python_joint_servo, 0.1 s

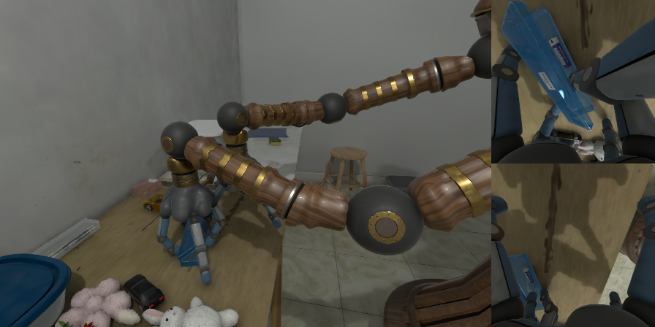R joints 11 69 -76 71 66 -101 -89, 758 13 45, -5 -7 -100, -81 59 0, 195, tips 0 -137 159, 137 0 162, 0 137 162, -137 0 162. L joints 6 52 -24 61 19 -109 52, 850 175 19, 0 0 -100, -80 -60 0, 56, tips 0 38 177, 121 -6 175, 3 -38 177, -116 0 177. Torso joints 137. Camera 579 644 433, 24 -91 -35, -97 -25 -4
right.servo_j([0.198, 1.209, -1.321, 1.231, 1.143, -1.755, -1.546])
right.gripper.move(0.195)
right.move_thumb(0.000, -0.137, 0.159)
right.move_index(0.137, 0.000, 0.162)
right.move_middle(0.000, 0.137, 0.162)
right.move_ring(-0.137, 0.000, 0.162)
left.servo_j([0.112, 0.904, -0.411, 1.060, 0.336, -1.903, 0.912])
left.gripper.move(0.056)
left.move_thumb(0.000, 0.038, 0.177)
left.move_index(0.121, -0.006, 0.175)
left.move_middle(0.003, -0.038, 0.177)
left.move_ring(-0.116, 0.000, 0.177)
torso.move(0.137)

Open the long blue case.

right.servo_j([0.199, 1.210, -1.320, 1.232, 1.143, -1.756, -1.543])
right.move_thumb(0.000, -0.136, 0.159)
right.move_index(0.138, 0.000, 0.161)
right.move_middle(0.000, 0.138, 0.161)
right.move_ring(-0.146, 0.000, 0.154)
left.servo_j([0.113, 0.901, -0.413, 1.069, 0.336, -1.909, 0.907])
left.gripper.move(0.057)
left.move_index(0.121, -0.005, 0.175)
left.move_middle(0.003, -0.039, 0.177)
